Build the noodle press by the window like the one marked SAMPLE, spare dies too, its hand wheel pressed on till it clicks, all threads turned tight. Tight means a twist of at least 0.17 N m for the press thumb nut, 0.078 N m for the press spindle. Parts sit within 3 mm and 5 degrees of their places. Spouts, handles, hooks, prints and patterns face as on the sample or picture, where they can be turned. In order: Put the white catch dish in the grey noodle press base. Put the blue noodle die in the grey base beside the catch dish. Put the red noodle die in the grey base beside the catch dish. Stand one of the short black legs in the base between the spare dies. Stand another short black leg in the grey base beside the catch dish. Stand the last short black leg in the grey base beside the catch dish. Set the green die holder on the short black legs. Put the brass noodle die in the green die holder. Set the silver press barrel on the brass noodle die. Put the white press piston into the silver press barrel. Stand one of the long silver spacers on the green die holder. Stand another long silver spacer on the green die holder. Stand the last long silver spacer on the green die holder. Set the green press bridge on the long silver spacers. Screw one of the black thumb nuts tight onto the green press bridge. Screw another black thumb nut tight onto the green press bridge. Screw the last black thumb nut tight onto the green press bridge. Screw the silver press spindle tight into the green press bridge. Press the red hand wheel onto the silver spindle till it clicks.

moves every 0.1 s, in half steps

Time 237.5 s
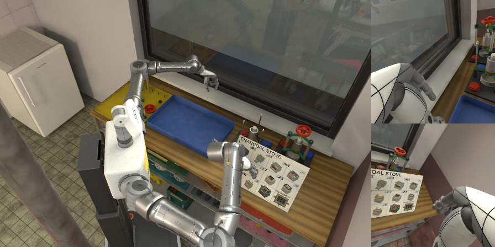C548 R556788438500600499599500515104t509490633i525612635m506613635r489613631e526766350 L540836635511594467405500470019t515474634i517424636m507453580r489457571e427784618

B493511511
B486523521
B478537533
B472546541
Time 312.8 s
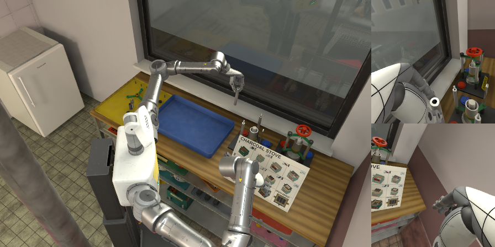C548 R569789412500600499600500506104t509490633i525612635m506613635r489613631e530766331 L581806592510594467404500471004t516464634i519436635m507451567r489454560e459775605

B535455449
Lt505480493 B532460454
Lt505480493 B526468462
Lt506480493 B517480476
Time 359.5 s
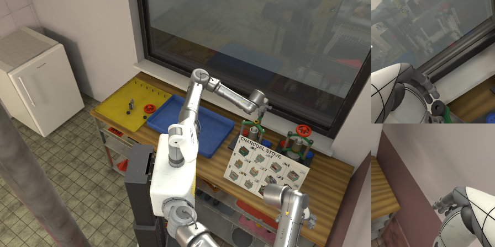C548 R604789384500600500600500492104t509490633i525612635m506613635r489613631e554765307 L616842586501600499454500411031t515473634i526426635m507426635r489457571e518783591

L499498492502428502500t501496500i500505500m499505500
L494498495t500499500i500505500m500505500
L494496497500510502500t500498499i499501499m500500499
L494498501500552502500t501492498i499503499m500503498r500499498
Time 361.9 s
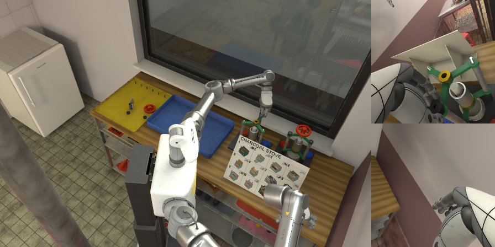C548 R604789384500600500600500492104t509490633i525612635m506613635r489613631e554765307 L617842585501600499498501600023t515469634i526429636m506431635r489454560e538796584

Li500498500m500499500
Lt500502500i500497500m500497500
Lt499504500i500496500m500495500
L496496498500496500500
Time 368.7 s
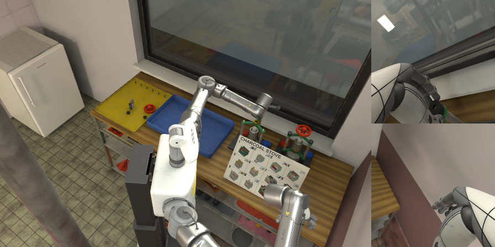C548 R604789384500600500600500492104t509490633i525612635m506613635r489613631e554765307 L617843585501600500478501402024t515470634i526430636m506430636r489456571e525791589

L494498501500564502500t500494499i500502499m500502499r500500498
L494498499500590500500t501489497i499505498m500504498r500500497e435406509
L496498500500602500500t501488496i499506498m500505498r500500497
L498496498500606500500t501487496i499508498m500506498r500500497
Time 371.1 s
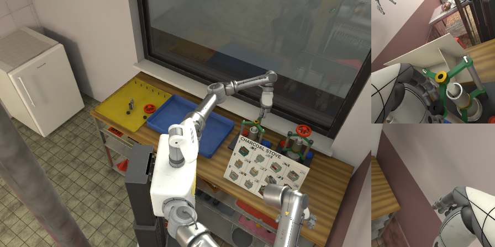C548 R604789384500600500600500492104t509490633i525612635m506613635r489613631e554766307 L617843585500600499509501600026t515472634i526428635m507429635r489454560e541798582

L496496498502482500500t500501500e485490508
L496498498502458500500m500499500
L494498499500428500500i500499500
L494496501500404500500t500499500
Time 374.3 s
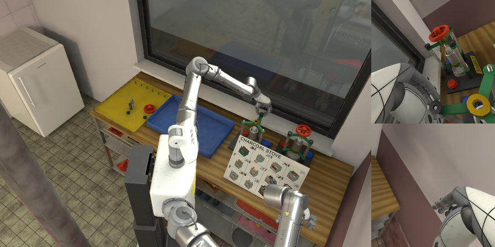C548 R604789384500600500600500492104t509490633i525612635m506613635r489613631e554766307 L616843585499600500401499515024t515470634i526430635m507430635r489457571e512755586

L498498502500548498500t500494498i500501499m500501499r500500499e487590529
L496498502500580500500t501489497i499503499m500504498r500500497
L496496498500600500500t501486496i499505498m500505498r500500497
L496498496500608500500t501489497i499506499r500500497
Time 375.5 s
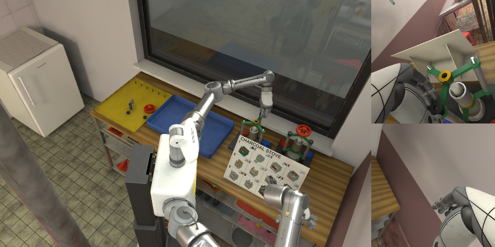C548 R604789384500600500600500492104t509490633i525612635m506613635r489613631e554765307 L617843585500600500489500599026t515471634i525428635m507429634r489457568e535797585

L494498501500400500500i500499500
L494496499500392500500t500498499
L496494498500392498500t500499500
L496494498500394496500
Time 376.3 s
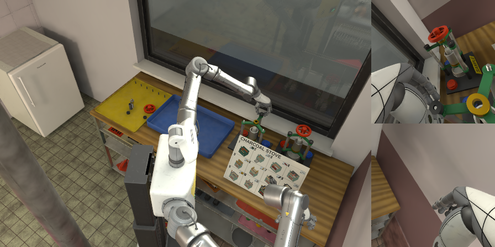C548 R604789384500600500600500492104t509490633i525612635m506613635r489613631e554766307 L616843585500600500401500515024t515470634i525430635m507430635r489457572e512755586

L498498502502540500500t501493498i500503499m500502499r500500498
L496498502500572500500t501487497i499505499m500505498r500500497e494634534
L496496500500592500500t501486496r500500497
L496496498498604500500t501486496i499506498m499506498r500500497
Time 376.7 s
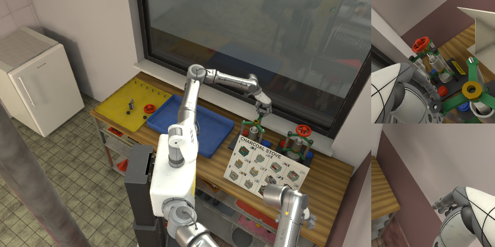C548 R604789384500600500600500492104t509490633i525612635m506613635r489613631e554766307 L616843585500600501417500555020t516467634i525430635m507430635r489457569e511777591

L498498496500608500500t501488497i499508498m499507498r500500497
L499498494500610500500t500489497i499509498r500500497
L499496494500608502500t500491498i499506499m500505499
L499496494500588502500t500497499i500501499m500501499r500500501
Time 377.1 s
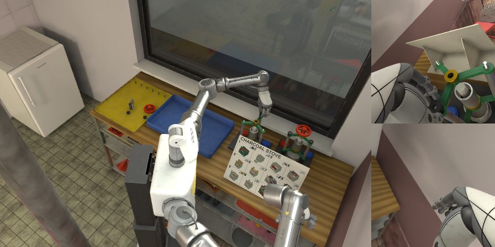C548 R604789384500600500600500492104t509490633i525612635m506613635r489613631e554766307 L616843585501600499479501598020t515468634i525432635m506432635r489457565e531796587

L499496494502564502500t500499500i500498500m500499500r500500502
L496496496502536502500t500499499m500498500
L496496496t500499499i500498500m500498500
Lt500499499i500498500m500498500
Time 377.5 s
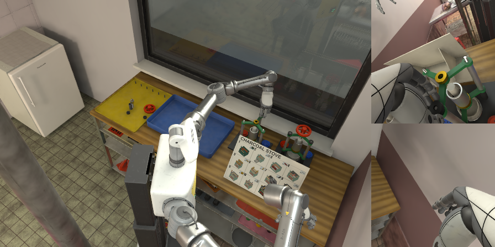C548 R604789384500600500600500492104t509490633i525612635m506613635r489613631e554765307 L617843585500600499509501600024t515471634i525430635m506430635r489457567e541798582

Lt500500499i500497500m500497500
L496496498500498500500
L496496498500480500500t500499500m500498500
L496496498502454500500e455486521
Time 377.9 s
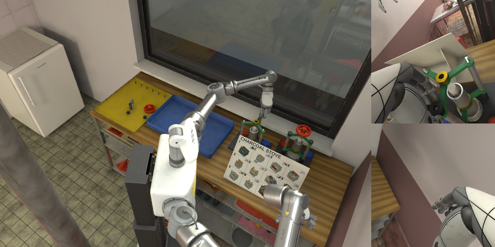C548 R604789384500600500600500492104t509490633i525612635m506613635r489613631e554765307 L617843585500600500503500600029t515472634i525427635m506427635r489457567e540798583

L496498500502426500500
L494498499500404498500
L494496499498394498500t500498500
L494494499498392498500t500499500
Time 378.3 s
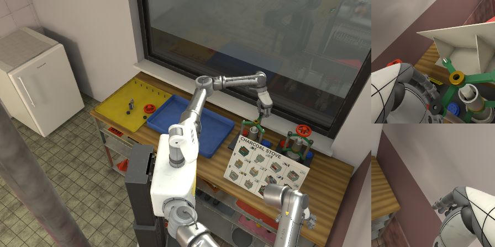C548 R604789384500600500600500492104t509490633i525612635m506613635r489613631e554766307 L616843585499600501443499582028t515471634i525427635m506426635r489457567e520790590

L498496500500398498500t500501500r500500502e427384506
L498496496500404496500t500502500i500499500m500499500r500500503
L498498496500416496500t500502500r500500503
L497498494500432496500t500502500
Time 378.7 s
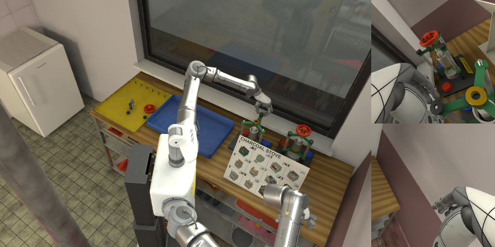C548 R604789384500600500600500492104t509490633i525612635m506613635r489613631e554765307 L616843585499600501404499527030t515472634i525426635m506426635r489457570e511762589

L496498496500442498500
L494498495498444498500e506468487
L492500497498434498500
L494496497500424498500
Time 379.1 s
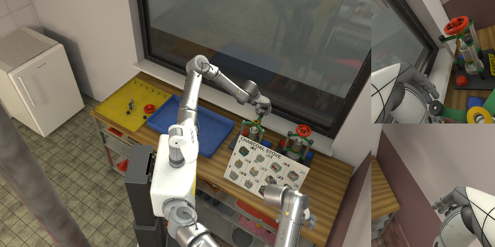C548 R604789384500600500600500492104t509490633i525612635m506613635r489613631e554766307 L616843585499600500401499483031t515473634i525426635m506425635r489457571e512751585

L496496500500414498500
L498496500500404498500r500500501e506644539
L496498500500396500500
L498498496500392500500
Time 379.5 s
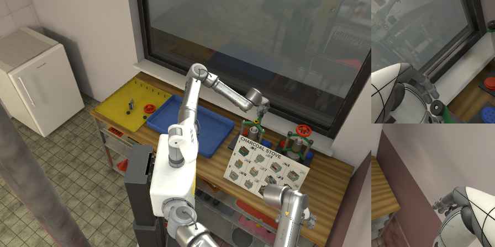C548 R604789384500600500600500492104t509490633i525612635m506613635r489613631e554765307 L616843585501600499434500425031t515473634i525426635m506425635r489457571e513774591

L499500494502400502500t500498500i500502500m500502500
L497498492502420504500t501496500i500504500m500504500
L497498492502454504500
L494498495502502502500t500497500i500504500m500504500
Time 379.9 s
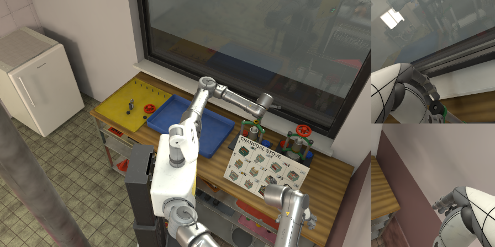C548 R604789384500600500600500492104t509490633i525612635m506613635r489613631e554765307 L617843585501600500485500401025t515470634i525429635m506429635r489457572e527793588

L494498499500546502500t500497500i500503500m500499500
L494498501500580500500t500499500i500501500m500501500e436422515
L496498500500600500500t500494498i500502499m500502499r500500498
L496496500500608500500t501489497i499504498m500505498r500500497
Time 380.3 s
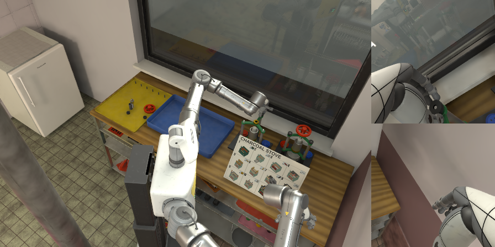C548 R604789384500600500600500492104t509490633i525612635m506613635r489613631e554766307 L616843585500600501440500420023t515469634i526430635m506430635r489457571e515778591

L498496498498604500500t501487496i499505498m500505498r500500497
L498496496498594500500t501488497i499507499m500505499r500500497
L498496498498586500500t501489497i499507499r500500497
L498494498498576498500t500489497r500500497
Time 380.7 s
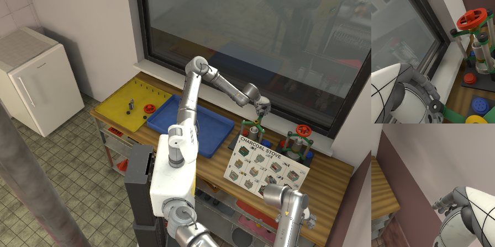C548 R604789384500600500600500492104t509490633i525612635m506613635r489613631e554766307 L616843585498600500403499478021t516468633i525430635m506430635r489457567e512753585

L498494500498564496500t500489497r500499497
L498494500500558498500t501488497m500505498r500499497
L498496498500556500500t501487496i499505498m500504498r500499497e484584532
L498496498500568500500t501487497r500499497
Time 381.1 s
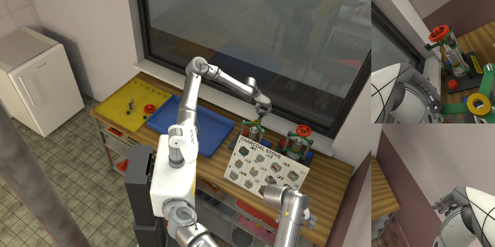C548 R604789384500600500600500492104t509490633i525612635m506613635r489613631e554766307 L617843585500600501402500521021t515469634i525431635m506432634r489455563e511758587

L496494498500584500500t501486497m500503499
L496496496500596502500t501487497r500499498
L499496494500604502500t500488497r500498499
L499496492500608502500t500489496i499507498
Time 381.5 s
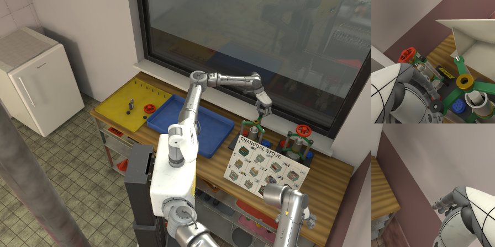C548 R604789385500600500600500492104t509490633i525612635m506613635r489613631e554766307 L616843585501600501436500577020t516467634i525430635m506431635r489454560e517787591

L499496492500610502500t500489496
L497496492500598502500t500494498i500503499m500502499
L497494492500578502500t500499500i500499500m500499500r500501500
L497494494502538504500t500499500
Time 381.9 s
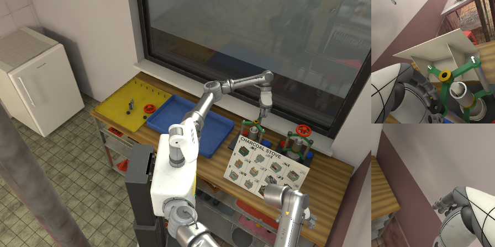C548 R604789384500600500600500492104t509490633i525612635m506613635r489613631e554766307 L617843585502600499499501600022t515470634i525430635m506431634r489453560e537798584

L496496496502490504500t500499500i500498500m500498500
L494498497502446502500t500499500i500498500m500498500e451488521
L492498499502414502500i500498500m500498500
L492496499500398500500t500499499i500498500m500497500
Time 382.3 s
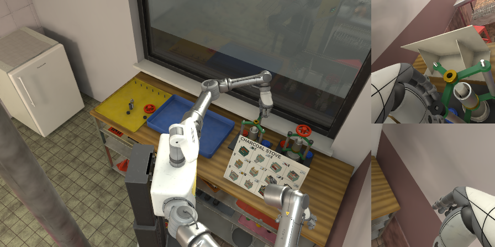C548 R604789384500600500600500492104t509490633i525612635m506613635r489613631e554765306 L617843585500600500470500595027t515471634i525428635m506429635r489454560e529795587

L492496499500392500500i500499500m500498500e396428529
L496496500500392500500e412392514
L498496498500394498500t500501500r500501503
L498496496500404496500t500502501i500499501m500499501r500501506e481344476
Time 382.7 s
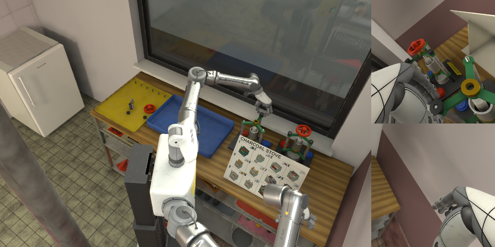C548 R604789384500600500600500492104t509490633i525612635m506613635r489613631e554765307 L616843586499600501411498546028t515471633i525427635m506427635r489454561e511773591

L497498494498424496500r500501506
L494498495498436498500r500501506
L494498497500442500500r500501505e506460485
L494498495500436500500
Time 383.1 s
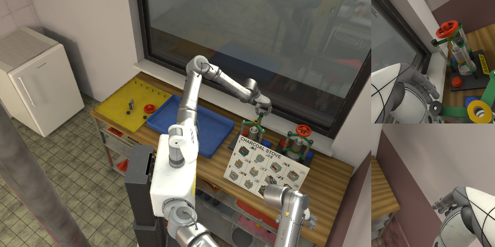C548 R604789384500600500600500492104t509490633i525612635m506613635r489613631e554765307 L616843585499600500400499498030t515473634i525426636m506426636r489456569e512752585

L494498497500426498500
L496496498500416496500e491580529
L496496500500404496500
L496496498500396498500
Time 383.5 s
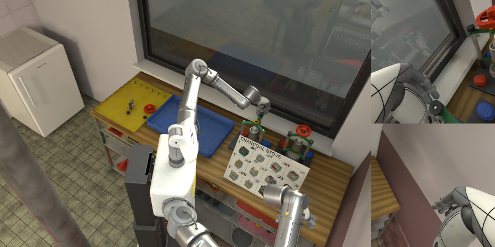C548 R604789384500600500600500492104t509490633i525612635m506613635r489613631e554765307 L616843585501600499419500442030t515473634i525426636m506426636r489456571e511765589

L496500498500392500500r500501501
L499498494500398502500t500497500i500503500m500502500
L499498492502418504500t501494500i500506500m500505500
L497498492502446504500m500505500
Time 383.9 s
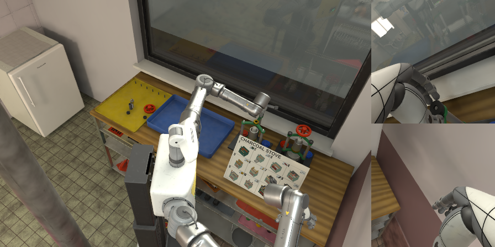C548 R604789384500600500600500492104t509490633i525612635m506613635r489613631e554765307 L616843585502600499476500403025t515470634i525429636m506428636r489457572e524791589

L494498495502492502500t500497499i500502499m500502499r500500499e521510494
L494498497500536502500t500493498i500504498m500503498r500499498
L494498499500574502500t501488496i499506497m500506497r500500497
L494496499500596500500t501487496i499507498r500500497
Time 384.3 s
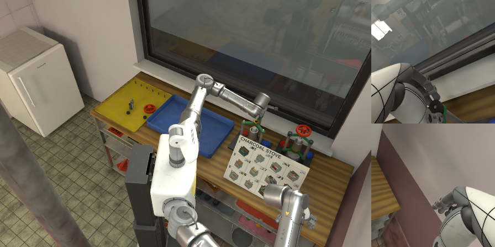C548 R604789384500600500600500492104t509490633i525612635m506613635r489613631e554765307 L616843585500600500459500409021t516468634i526430635m506430635r489456570e520786590

L496496500500606500500t501488497r500500497e436372499
L498496500500608500500t500488497r500500497
L498496498498598500500t500489497r500500497
L496496498498588500500t500488497r500499497
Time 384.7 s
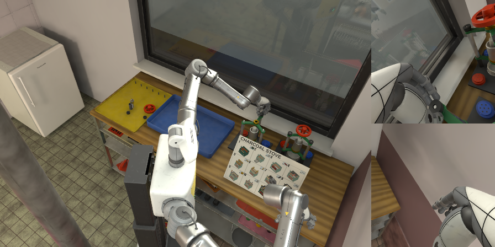C548 R604789384500600500600500492104t509490633i525612635m506613635r489613631e554765307 L616843585499600500408499460020t516467634i525430635m506430635r489457566e511758587

L498496498498578498500t500489497m500506498r500499497
L498494500498564498500t500489497r500499497
L498494500500556498500t500488497r500499497
L498494498500554498500t500487497m500504499e485580531
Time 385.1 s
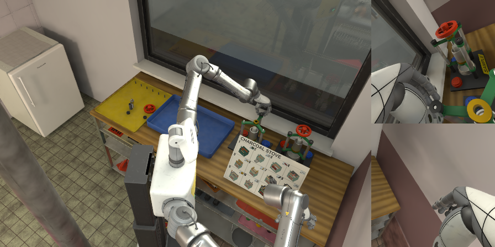C548 R604789384500600500600500492104t509490633i525612635m506613635r489613631e554766307 L616843585500600501400500509020t516468634i525431635m506431634r489455562e512753585

L498494500500564500500t500487497r500499499
L496494502500580500500t501486496m500503499r500498499
L498496498498596500500t500487496
L499496494498606502500t500488496m500505498
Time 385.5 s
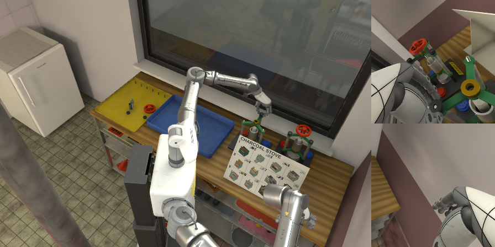C548 R604789384500600500600500492104t509490633i525612635m506613635r489613631e554766307 L616843585501600501420500560020t516466634i526430635m506430635r489453560e512781592

L501496492500610502500t500489497i499508498
L501496492500610502500t500489497e623560465
L499496492500600502500t500493498i499504499m500503499e619530461
L497494492500582502500t500498500i499500500m500500501e599518463
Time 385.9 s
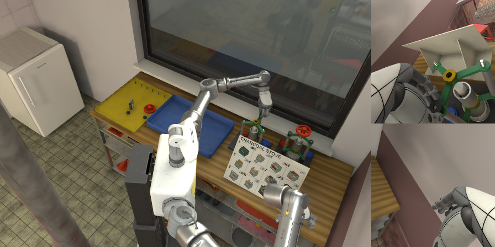C548 R604789384500600500600500492104t509490633i525612635m506613635r489613631e554766307 L616843585501600500484500599020t516468634i526431635m506431635r489453560e533795586

L497494494500556502500t500499500i500498500m500499500e572514470
L499494494500528502500t500499499m500498500
L497496494t500499499i500498500m500498500
Lt500499499i500498500m500497500
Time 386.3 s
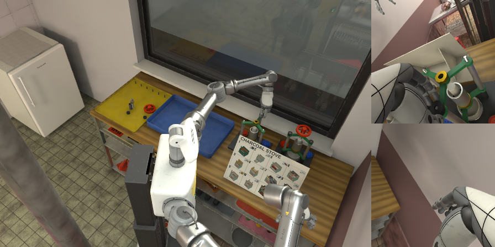C548 R604789384500600500600500492104t509490633i525612635m506613635r489613631e554765307 L617843585501600499509501600025t515471634i526429635m506430635r489453560e541797583

L496496496502500502500t500500499i500497500m500497500
Li500498500
hold
L496498498500492500500
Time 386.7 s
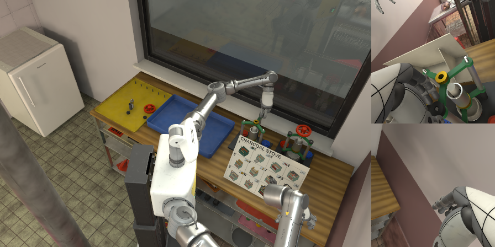C548 R604789384500600500600500492104t509490633i525612635m506613635r489613631e554765307 L617843584500600500509500600029t515472633i526427635m506427635r489453560e541797582

L496498498500470500500t500498500
L496496500500444500500
L494496501500416500500t500497500
L494496499500398498500
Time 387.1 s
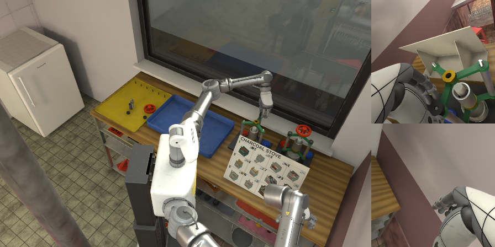C548 R604789384499600500600500492104t509490633i525612635m506613635r489613631e554765307 L617843585499600500472499596029t515472634i526427635m506427635r489453560e530794587

Re504504502 L494496499500388498500e390422530
L494496497500392498500t500500501
L496496496498404496500t500501500r500501502
L498498496498414496500t500502500m500499500r500502505
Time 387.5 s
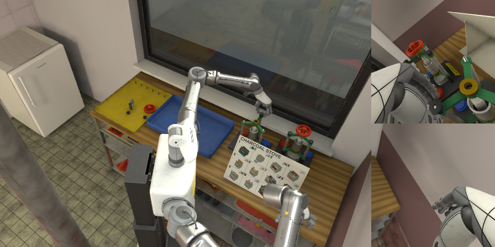C548 R604789384500600500600500492104t509490633i525612635m506613635r489613631e554766307 L616843585499600501414499550028t515471634i526427635m506427635r489453560e511774591

L498498498500422498500t500502500i500499500r500501506
L498498498500432498500r500501506
L497498494500440498500r500501505e508442479
L493498493500442498500t500501500r500502504e501482494
